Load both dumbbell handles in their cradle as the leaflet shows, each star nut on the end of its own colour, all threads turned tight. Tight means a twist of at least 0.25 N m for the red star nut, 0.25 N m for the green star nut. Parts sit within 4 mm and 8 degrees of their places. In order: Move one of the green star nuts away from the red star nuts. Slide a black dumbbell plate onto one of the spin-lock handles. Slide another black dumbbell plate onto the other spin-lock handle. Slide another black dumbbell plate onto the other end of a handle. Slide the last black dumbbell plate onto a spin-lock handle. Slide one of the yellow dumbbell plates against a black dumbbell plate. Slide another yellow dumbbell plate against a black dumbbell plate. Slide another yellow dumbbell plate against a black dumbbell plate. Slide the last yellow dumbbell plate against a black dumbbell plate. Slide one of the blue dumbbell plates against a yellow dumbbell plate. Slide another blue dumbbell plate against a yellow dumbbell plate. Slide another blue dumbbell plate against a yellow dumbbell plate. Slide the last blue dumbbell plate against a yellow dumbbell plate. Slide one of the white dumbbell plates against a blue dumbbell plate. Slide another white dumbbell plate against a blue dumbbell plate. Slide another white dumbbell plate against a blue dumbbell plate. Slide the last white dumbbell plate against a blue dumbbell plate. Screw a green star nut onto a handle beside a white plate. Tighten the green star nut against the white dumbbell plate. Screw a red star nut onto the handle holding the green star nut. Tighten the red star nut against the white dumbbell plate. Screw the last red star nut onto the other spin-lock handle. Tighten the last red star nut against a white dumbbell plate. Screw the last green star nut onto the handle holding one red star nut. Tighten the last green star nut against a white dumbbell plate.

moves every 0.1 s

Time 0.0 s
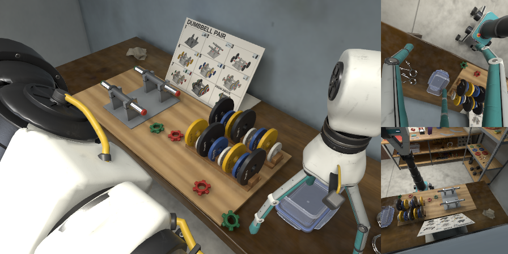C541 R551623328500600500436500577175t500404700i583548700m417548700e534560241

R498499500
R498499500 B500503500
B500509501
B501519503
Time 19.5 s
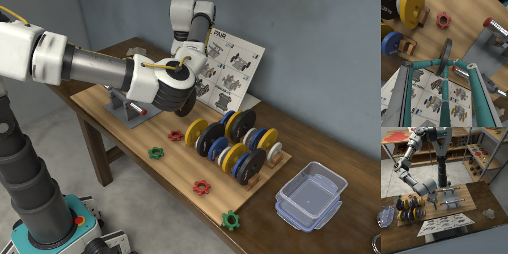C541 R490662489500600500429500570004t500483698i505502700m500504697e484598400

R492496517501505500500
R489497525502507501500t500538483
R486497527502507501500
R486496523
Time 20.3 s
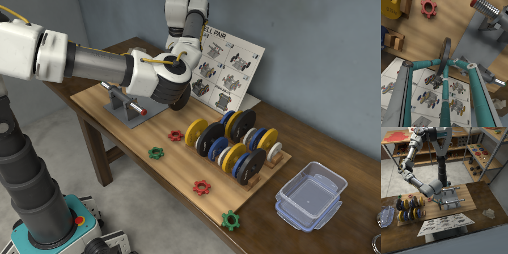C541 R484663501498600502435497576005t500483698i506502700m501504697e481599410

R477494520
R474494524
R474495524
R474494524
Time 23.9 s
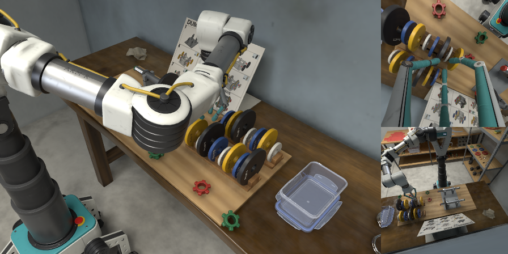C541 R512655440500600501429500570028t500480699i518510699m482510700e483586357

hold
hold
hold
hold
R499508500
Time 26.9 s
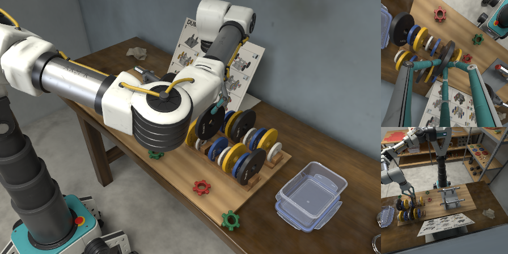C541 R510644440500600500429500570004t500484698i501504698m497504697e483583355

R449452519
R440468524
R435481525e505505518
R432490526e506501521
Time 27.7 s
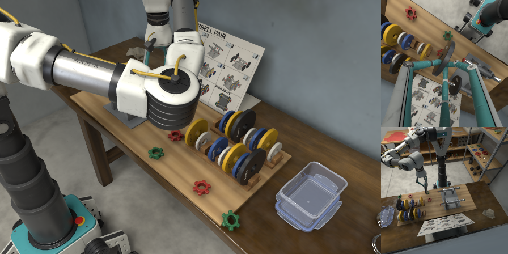C541 R473634454501600500429501570004t500484698i501504698m497504697e487584370

R453540517e497524517
R467551512e495525506
R479556507e493524499
R488551503e493520494
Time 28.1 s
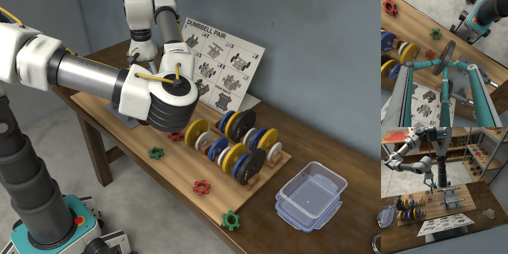C541 R461650459500600500429500570004t500484698i501504698m497504697e486592375

R494540501e494515492
R496523500e496508493
Re498504495
R498501500
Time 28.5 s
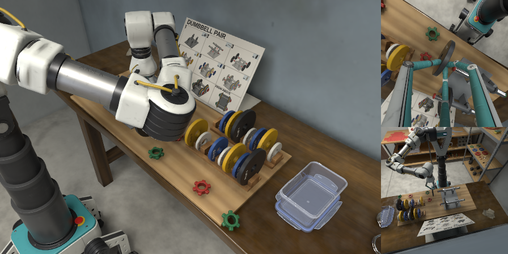C541 R460661459500600500429500570004t500484698i501504698m497504697e484597374

hold
hold
R498494500500500500500
hold
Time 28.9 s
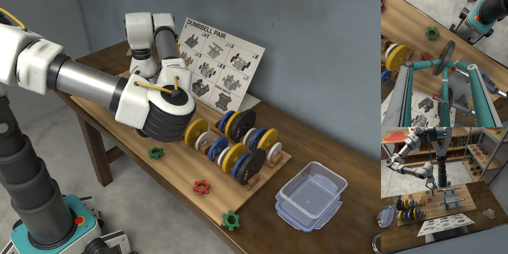C541 R460662459500600500429500570004t500484698i501504698m497504697e484597374

hold
R495495508
R492496517501500500500
R488497524m541474471
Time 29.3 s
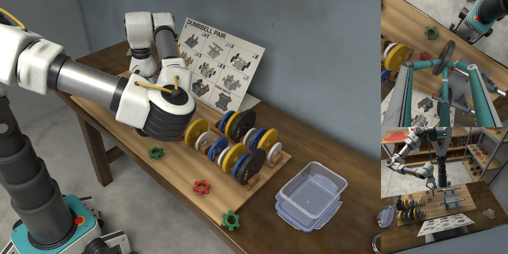C541 R459662461500600500429500570004t500484698i501504698m497504697e484598376

R486497526501499501500
R486496523
R485495518
R486495515
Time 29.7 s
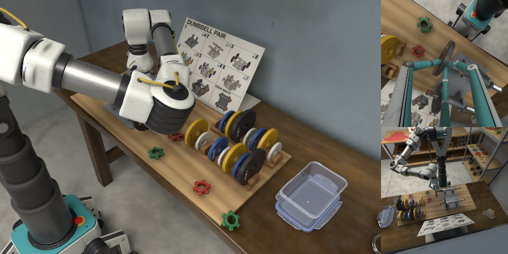C541 R455662468498600501428498570004t500485698i501505698m497505697e484600384

R485495513
R482495516
R478495520
R474494524e498504527
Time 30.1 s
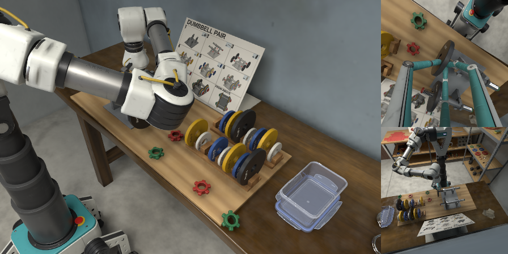C541 R451663473499600501428498570004t500484698i501504698m497504697e483602390

R473493525e496504530
R475494523e496504528
R478497521t500529488i467478478m532480480e495504525
Rt500510497i489492494m511493495e497502515
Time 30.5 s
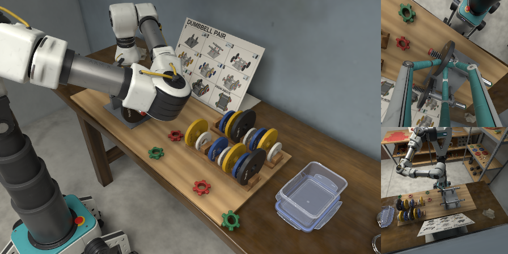C541 R443663481498600501428498570004t500484698i501504698m497504697e481604400

R492497506t500499500i501500500m499500500
Rt500499500i501500500m499500500
R499497498t500499500i501500500m498500500
Rt500499500i502500500m498500500
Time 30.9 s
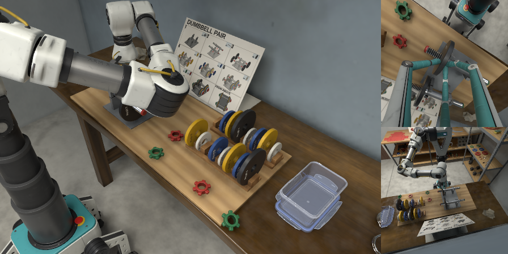C541 R442662482499600501428498569009t500481699i503506699m495506698e481604403

Rt500497499i503501499m497501499
hold
Rt500499500
Rt500502500i501500500m499500500
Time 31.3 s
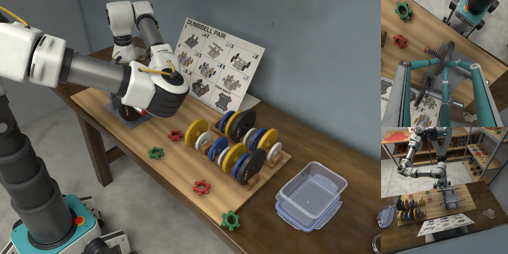C541 R442662482499600501428498569015t500479698i506508698m492508697e481604402

Rt500504500i501500500
R499493500t500504500m499500501
R499483500t500504500
R501475500500498500500t500500501i508502501m492502502
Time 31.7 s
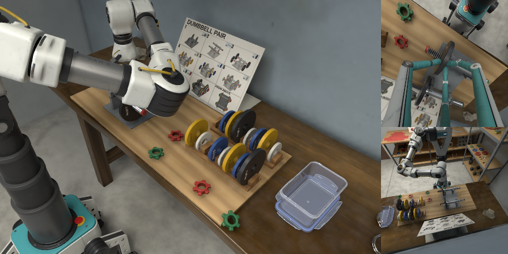C541 R442660482499600501428498570014t500483698i507508699m491508698e481604402

R504473499500495500500t500498501i513503501m490502502
R515477495500486499500t500497501i512502500
R530486491500472499500i504501500m497501500
R547492486500458499500
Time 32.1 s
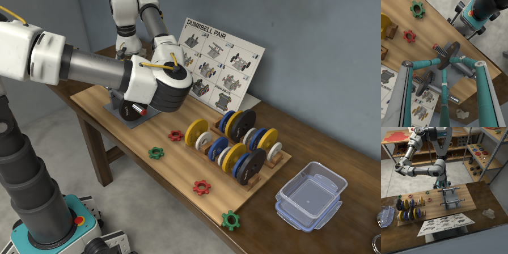C541 R448653480499600501417499555029t500480699i519511699m482510699e483599401

R559497483500447499500t500499500
R567498481500441499500
R569498480500437499500
R571498479500436499500
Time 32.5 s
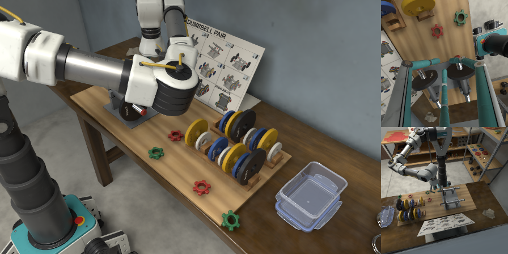C541 R469653475499600500400499496029t500480699i518511699m482510699e487592390

R571498479500435499500
R571499479500435499500
R571499479500435499500
R571498480501435499500
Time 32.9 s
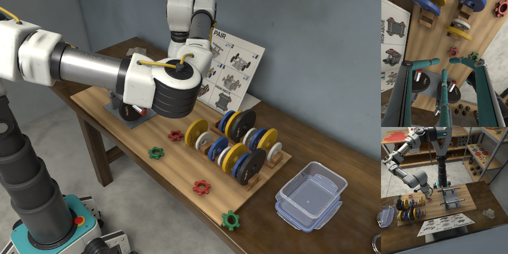C541 R492653468499600500426499432029t500480699i518511699m482510699e488587381

R571498479501435499500
R571498479501435499500
R571498479501435499500
R571498479500435499500
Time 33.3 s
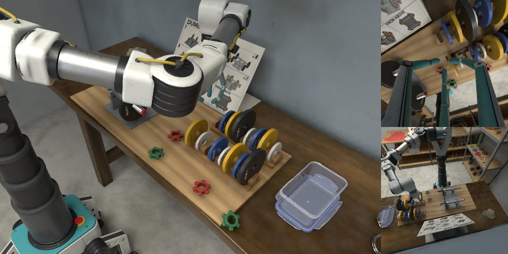C541 R515653462499600500487500401029t500480699i518511699m482510699e488583377

R571498479500435498500
R568498480501438498500
R564499481501441499500
R552501484500451499500
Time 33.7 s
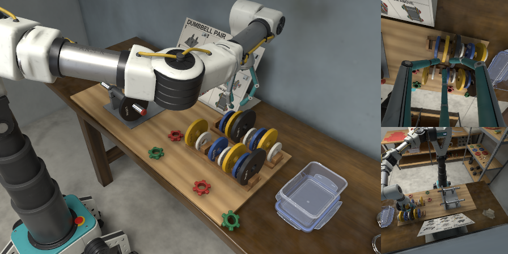C541 R537653456499600500551501414029t500480699i518511699m482510699e489580380

R537506489500464499500
R521508493500478498500
hold
hold
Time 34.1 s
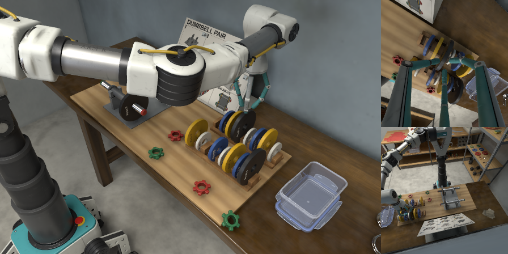C541 R544656454500600500571500429029t500480699i518511699m482510699e489580383

hold
R499499500
R499499500500500500500
hold
hold
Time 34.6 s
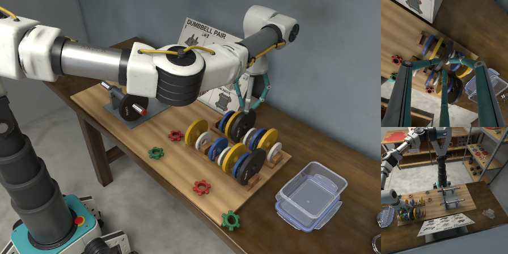C541 R545656454500600500571500430029t500480699i518511699m482510699e489580383

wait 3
R497498500
hold
hold
R498498500
hold
hold
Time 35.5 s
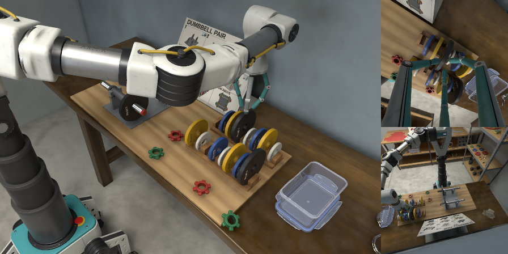C541 R544656454500600500571500430029t500480699i518511699m482510699e489580383

R500507499
R501515498t500502500i498499500m502499500
R501524498t500504500i496498500m504498500
R500525499t500504500i496498500
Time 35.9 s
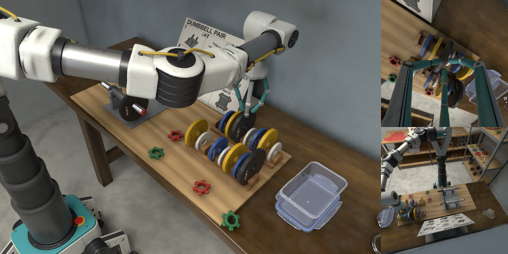C541 R545661454500600500571500430023t500482699i516509699m485509699e489581383

R499519499t500500501i496498500m504498500
Rt500499500i496498500m504498500
Ri496498500m504498500
Ri496498500m504498500
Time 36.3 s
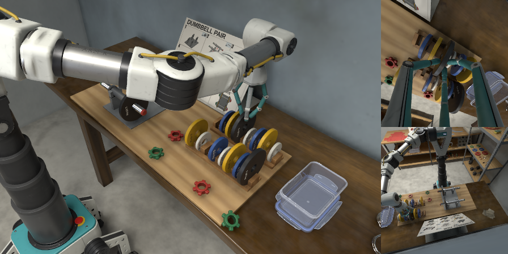C541 R545665454500600500571500430016t500481700i511507699m489506699e489583384

Ri496498500m504498500
Ri496497500m504498500
Ri496497500m504497500
Ri496497500m504497500
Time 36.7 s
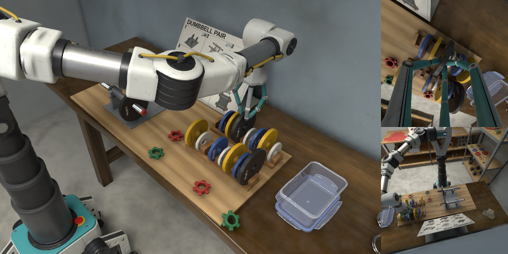C541 R545665454500600500571500430011t500480700i507504700m494504700e489583384

Ri496497500m499500500
Rt500508497i492495496m508495496
Rt500523492i474484486m526484486
Rt500537484i460475472m542475473
Rt500541481i457473468m543473469
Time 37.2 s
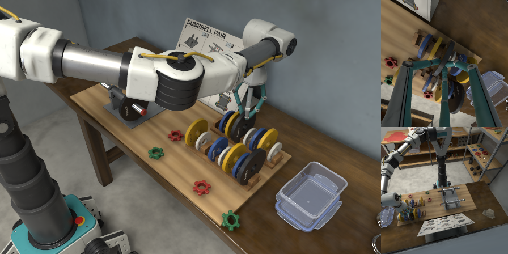C541 R545665454500600500571500430004t500482699i502503698m498503698e489584384

R498495500t500539482
R498490500
R498477500
R498462500500500500500
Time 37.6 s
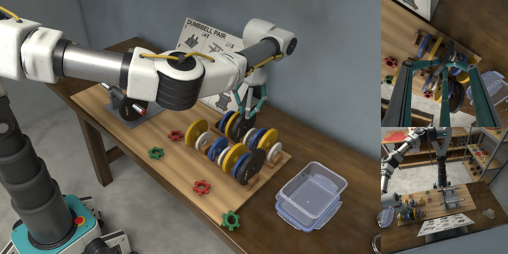C541 R545664453500600500571500430003t500483698i502503698m499503697e489583383

R498441500
R497423501
R493416505
R487416510
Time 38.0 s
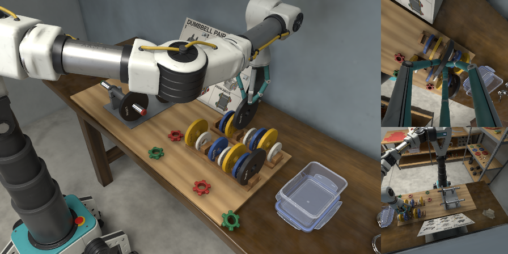C541 R545646454500600500571500430003t500483698i502503698m499503697e490576382

R476426520
R466437530
R455454540
R448468547
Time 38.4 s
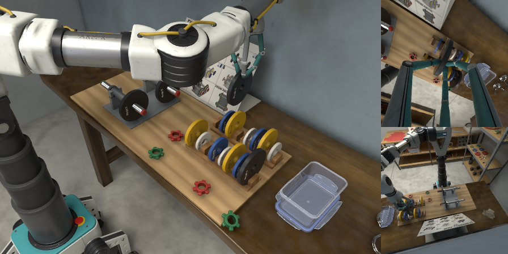C541 R537626461500600500571500430004t500483698i504503699m499503697e491569386

R443481550
R442489552
R441493552
R441494553
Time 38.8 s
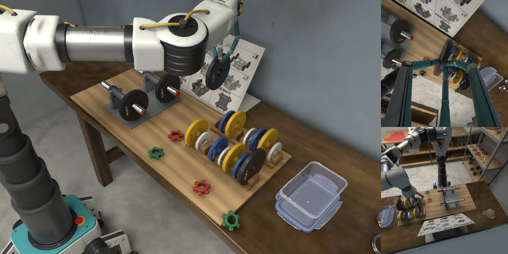C541 R519623477501600500571499430004t500483698i504502699m500503697e491569395

R441495553
R441494553
R441494552501500501500i454474467
R441494552m540473471
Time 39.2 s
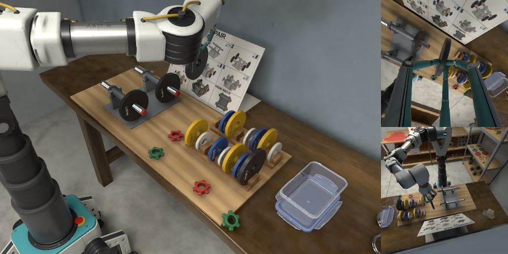C541 R501623494500600499571499430005t500483698i506502700m501503696e489570408

R441495552
R441495553
R441495553
R441494553
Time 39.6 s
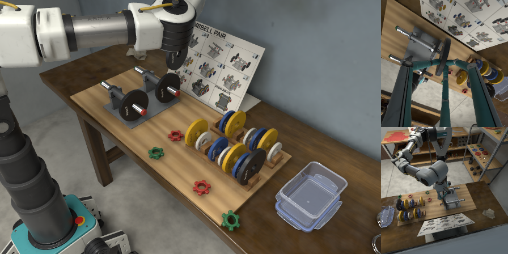C541 R483623511500600500571500430005t500483698i506502700m501503696e484570424

R441494552
R441494552
R441495552
R442495552
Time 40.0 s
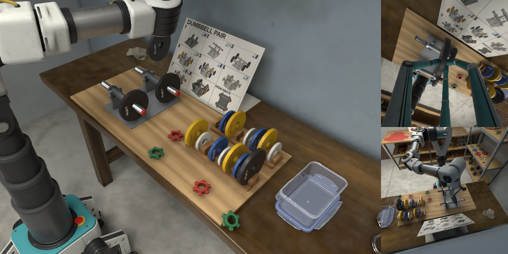C541 R465623527500600499571500430005t500483698i506502700m501503696e475569441

R441495552
R441495552
R441497552
R443502551
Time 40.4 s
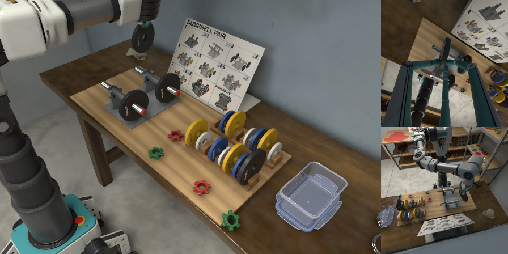C541 R447623544499600499571500430005t500483698i506502700m501503696e461567457

R446514547
R452528542
R462545532
R473557523
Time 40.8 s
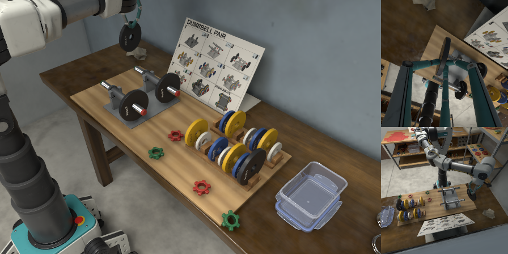C541 R432632558499600499571500430005t500483698i506502700m501503696e445568470

R485566512
R493568505
R497559500
R498546498
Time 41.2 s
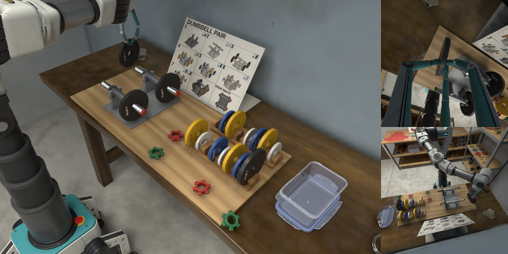C541 R428654561500600499571500430005t500483698i506502700m501503696e439578472

R498526498
R498511498
hold
hold
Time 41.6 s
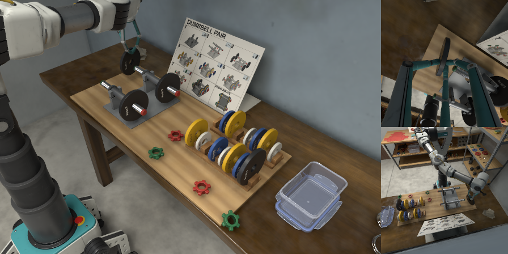C541 R428662561500600500571500430005t500483698i506502700m501503696e438582472

R499495498501500500500
hold
hold
R499494499
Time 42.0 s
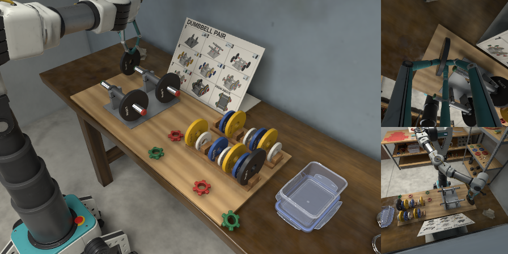C541 R428662561500600500571500430005t500483698i506502700m501503696e438582472

R499494498500501500500
R501495491500507499500
R504495482499513498500
R507496474498518497500
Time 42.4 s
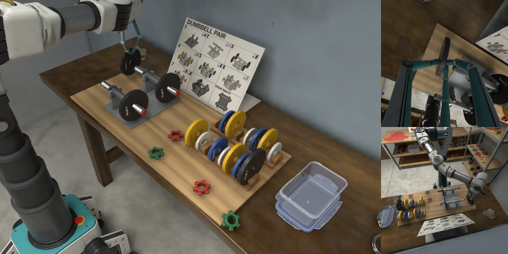C541 R429662559501600500567499426005t500483698i506502700m501503696e440582470

R509496471497519497500e521509485
R509496474498514498500e519509486
R510495479499509499500e517507487
R511494483e515504490
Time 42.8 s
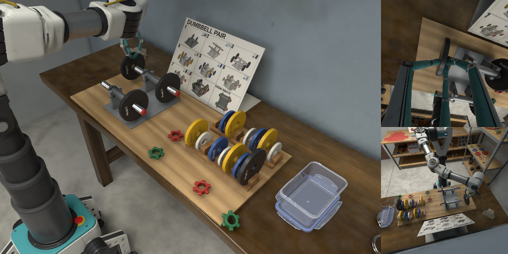C541 R432662551503600497554496416005t500483698i506502700m501503696e447585465

R511494484e515502489
R514495482e517502487
R518495479e521502483
R522495475e524502480
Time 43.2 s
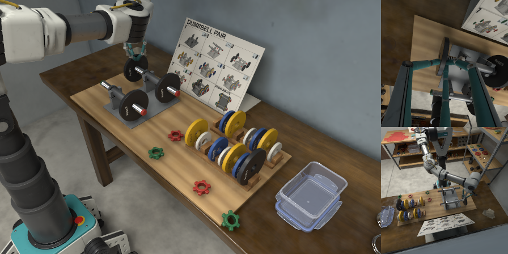C541 R437662546503600497552495415005t500483698i506502700m502503696e453587461

R524495474e524502479
R522495475e523501478
R520498477t500530488i462480477m530479480e520499481
R511498486t500510497i486493494m511492495e511499490
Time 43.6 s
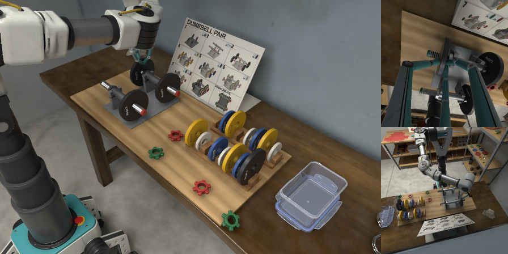C541 R445662539503600497553496415005t500483698i506502700m502504696e461587453

R503497495t500499500i501500500m499500500
Rt500499500i501500500m499500500
Rt500499499i501501499m498501500
R498499500499500500500t500499499i501500499m498500500
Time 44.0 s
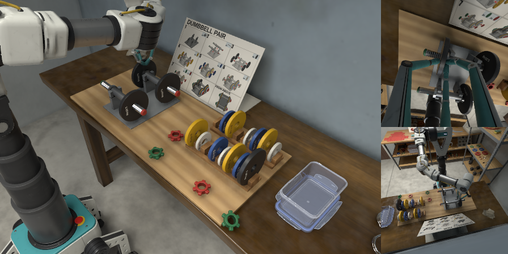C541 R446662537503600497552496415010t500480698i509503701m500506697e462587452

Rt500496500i504502499m493502500
Rt500495501i507505500m484505502
Ri507506499m482505502
Rt500500501i504504500m484503502
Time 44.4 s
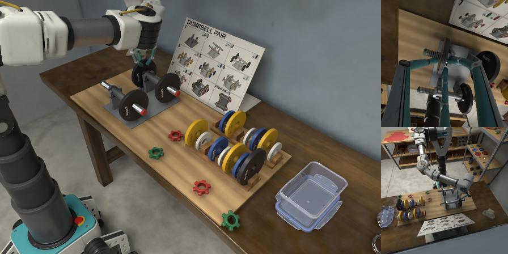C541 R446662537503600496553495415027t500475699i516508700m486510698e462587453

Rt500502501m496500501
R499500500t500503500m502499500
Rt500504500m504498500
R499500500
